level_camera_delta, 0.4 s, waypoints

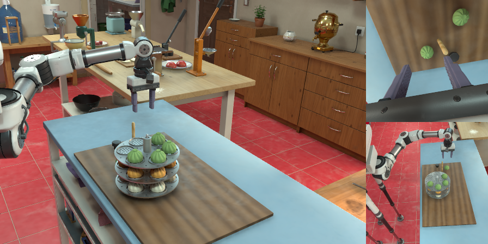R -130 511 1297, 0 100 -1, -82 -1 -57, 60. Base. Camera 706, 1 40 92, 100 -4 0

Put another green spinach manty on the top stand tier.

R487589533500522500500 B500500500
